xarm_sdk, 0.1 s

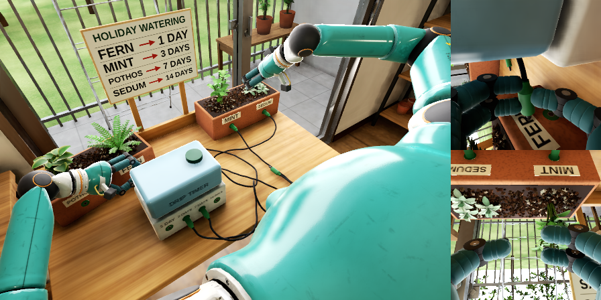R 566 -247 216, 67 6 -74, -8 100 0, 26, tips 0 -22 129, 12 21 131, -12 21 130. L 536 182 84, 16 -84 -51, -11 50 -86, 6, tips 0 13 129, 12 -11 131, -12 -11 130. Base. Camera 6 221 616, 61 -38 -70, -55 -83 -2
right.set_servo_cartesian([566.5, -247.5, 216.2, 179.7, 42.2, -175.3])
right.set_gripper_position(177)
right.move_thumb(0.0, -22.1, 129.4)
right.move_index(11.5, 21.3, 130.7)
right.move_middle(-11.5, 21.2, 130.3)
left.set_servo_cartesian([536.3, 182.2, 84.0, -120.7, -0.5, -168.8])
left.set_gripper_position(43)
left.move_thumb(0.0, 12.7, 129.4)
left.move_index(11.5, -10.6, 131.0)
left.move_middle(-11.5, -10.7, 130.4)
base.move(0.0, 0.0, 0.0)

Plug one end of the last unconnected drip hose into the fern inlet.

right.set_servo_cartesian([566.5, -247.6, 215.9, 179.7, 42.1, -175.3])
right.set_gripper_position(179)
right.move_thumb(0.0, -22.7, 129.2)
right.move_index(11.5, 21.8, 131.0)
right.move_middle(-11.5, 21.0, 130.3)
left.set_servo_cartesian([536.1, 182.3, 84.0, -120.8, -0.5, -168.9])
left.set_gripper_position(0)
left.move_thumb(0.0, -3.0, 118.3)
left.move_index(11.5, 1.7, 122.8)
left.move_middle(-11.5, 3.4, 123.1)
base.move(0.3, 0.0, 0.0)
